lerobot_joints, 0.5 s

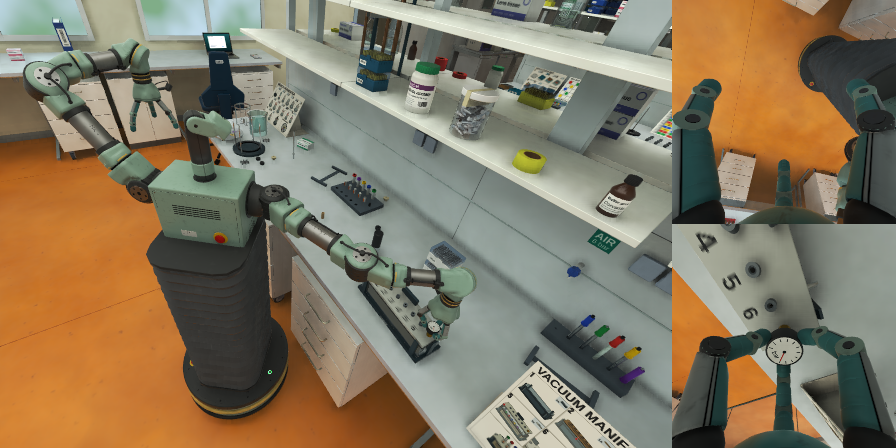R joints 96 129 -81 38 -142 117 157, -202 -798 1037, 0 1 -100, -31 -95 0, 35, tips 0 -25 145, 22 13 145, -23 13 146. L joints 0 140 25 105 -73 114 -99, 318 319 1366, 0 0 -100, 0 -100 0, 142, tips 0 82 147, 71 -41 147, -71 -41 147. Torso joints 447. Base. Camera -778 -432 1903, 77 0 -64, 9 -99 11
{"right_j1.pos": 95.7, "right_j2.pos": 128.5, "right_j3.pos": -81.4, "right_j4.pos": 37.7, "right_j5.pos": -142.1, "right_j6.pos": 117.2, "right_j7.pos": 157.3, "right_grip.pos": 25, "right_thumb_x.pos": 0.0, "right_thumb_y.pos": -25.0, "right_thumb_z.pos": 145.4, "right_index_x.pos": 22.2, "right_index_y.pos": 13.2, "right_index_z.pos": 145.3, "right_middle_x.pos": -23.0, "right_middle_y.pos": 12.7, "right_middle_z.pos": 145.9, "left_j1.pos": -0.3, "left_j2.pos": 140.2, "left_j3.pos": 25.4, "left_j4.pos": 105.0, "left_j5.pos": -73.3, "left_j6.pos": 114.5, "left_j7.pos": -98.8, "left_grip.pos": 100, "left_thumb_x.pos": 0.0, "left_thumb_y.pos": 82.0, "left_thumb_z.pos": 146.6, "left_index_x.pos": 71.1, "left_index_y.pos": -41.0, "left_index_z.pos": 146.5, "left_middle_x.pos": -71.1, "left_middle_y.pos": -41.0, "left_middle_z.pos": 146.5, "t1.pos": 447.3, "forward.pos": 0.0, "left.pos": 0.0, "turn_left.pos": 0.0}

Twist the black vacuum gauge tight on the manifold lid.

{"right_j1.pos": 96.2, "right_j2.pos": 129.1, "right_j3.pos": -80.8, "right_j4.pos": 39.1, "right_j5.pos": -143.0, "right_j6.pos": 117.7, "right_j7.pos": 164.3, "right_grip.pos": 15, "right_thumb_x.pos": 0.0, "right_thumb_y.pos": -12.2, "right_thumb_z.pos": 140.4, "right_index_x.pos": 0.4, "right_index_y.pos": 3.4, "right_index_z.pos": 134.5, "right_middle_x.pos": -0.9, "right_middle_y.pos": 1.5, "right_middle_z.pos": 134.9, "left_j1.pos": -0.4, "left_j2.pos": 140.2, "left_j3.pos": 25.4, "left_j4.pos": 105.0, "left_j5.pos": -73.4, "left_j6.pos": 114.5, "left_j7.pos": -98.8, "left_grip.pos": 100, "left_thumb_x.pos": 0.0, "left_thumb_y.pos": 82.0, "left_thumb_z.pos": 146.6, "left_index_x.pos": 71.1, "left_index_y.pos": -41.0, "left_index_z.pos": 146.5, "left_middle_x.pos": -71.1, "left_middle_y.pos": -41.0, "left_middle_z.pos": 146.5, "t1.pos": 447.3, "forward.pos": 0.1, "left.pos": 0.0, "turn_left.pos": 0.0}
